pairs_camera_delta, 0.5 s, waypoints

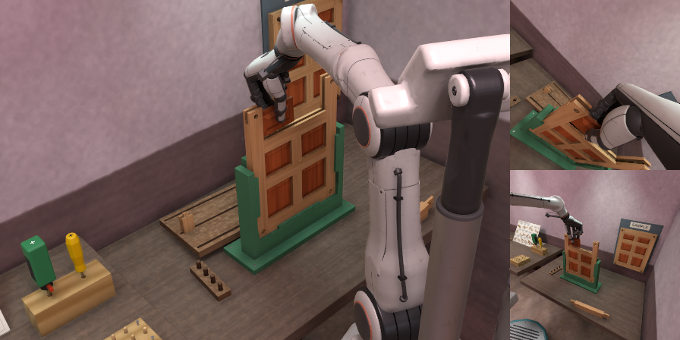R 48 -140 1514, 23 74 64, -66 -36 65, 11, tips 22 49 178, 32 81 180, 6 80 179, -14 57 94, -30 56 84. Base. Camera 1133, -5 -83 -55

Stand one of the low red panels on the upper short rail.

position x=-4 y=+14 z=+5 rotation rx=-2.3 ry=-1.2 rz=+2.2 grip=-11 thumb thumb_x=-1 thumb_y=+18 thumb_z=-6 index index_x=-1 index_y=-8 index_z=-2 middle middle_x=+0 middle_y=-12 middle_z=-5 ring ring_x=-1 ring_y=+0 ring_z=+0 little little_x=+0 little_y=+0 little_z=+0 | base forward=+0 left=+0 turn_left=+0.0
